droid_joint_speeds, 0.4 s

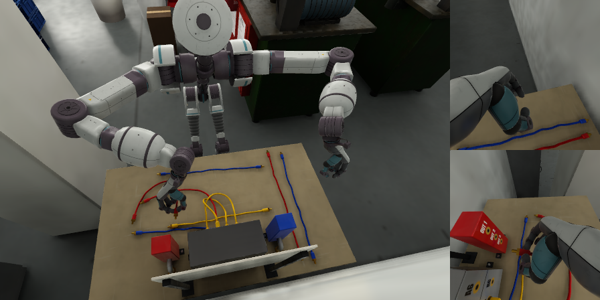R joints 134 48 -108 116 -113 92 6, 746 -221 146, 56 22 -79, -18 -91 -38, 2, tips 24 41 133, 29 71 135, 9 56 78. L joints 147 76 -114 112 -110 79 -37, 732 474 201, 49 -36 -80, 0 -91 41, 16, tips 24 -32 134, 25 -84 135, 9 -55 93. Torso joints 390. Base. Camera 1072 -98 1069, -54 13 -83, 19 98 3

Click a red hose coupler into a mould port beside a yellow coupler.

[-0.19, -0.34, -0.03, -0.24, -0.06, -0.14, -0.07, 1.00, 0.000, 0.000, 0.000, 0.000, -0.003, -0.002, 0.000, 0.000, 0.000, -0.01, 0.00, 0.00, 0.00, 0.00, 0.00, 0.01, 0.86, 0.000, 0.000, 0.000, 0.000, 0.000, 0.000, 0.000, 0.000, 0.000, 0.004, 0.000, 0.000, 0.000]
